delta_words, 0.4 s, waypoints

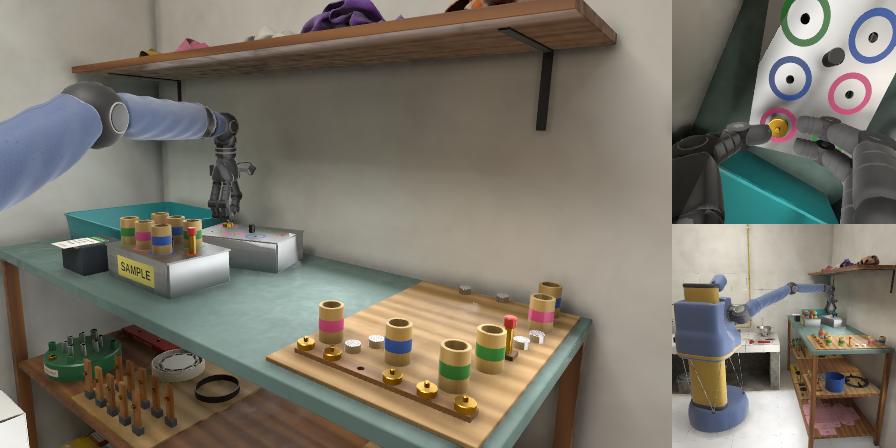R -313 258 1395, 1 100 4, -17 4 -98, 26, tips 0 -26 160, 15 23 160, -15 23 160. Base. Camera 372, 0 19 98, 100 -2 0

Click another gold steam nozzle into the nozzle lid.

R right 33 up 21 near 81 cw 9 open 1t500500499i500501500m500501500 B500500500
